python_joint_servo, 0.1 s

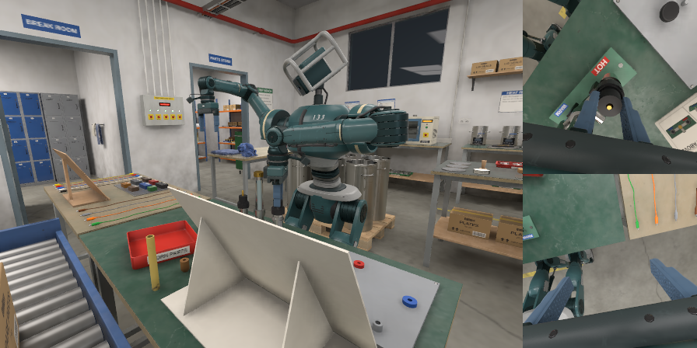R joints 24 131 -12 111 130 -92 9, 285 -437 363, 0 0 -100, 0 -100 0, 110. L joints 93 32 -95 113 -88 85 20, 392 86 142, -1 -1 -100, 87 49 -1, 30. Torso joints 373. Base. Camera 984 591 395, -70 -68 -20, -70 72 -2
right.servo_j([0.419, 2.281, -0.203, 1.938, 2.277, -1.599, 0.150])
right.gripper.move(0.110)
left.servo_j([1.627, 0.567, -1.666, 1.965, -1.541, 1.488, 0.342])
left.gripper.move(0.030)
torso.move(0.373)
base.move(0.000, 0.000, 0.000)

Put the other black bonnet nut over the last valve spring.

left.servo_j([1.615, 0.566, -1.675, 1.965, -1.557, 1.477, 0.343])
left.gripper.move(0.020)
